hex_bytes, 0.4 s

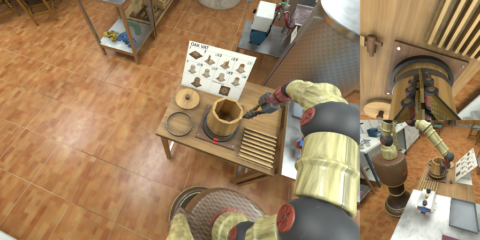R 384 843 438, -39 92 0, 1 0 -100, 0. Base. Camera 1763, 0 90 44, 100 0 0

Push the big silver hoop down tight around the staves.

7C67188717467FC673FFE800800800
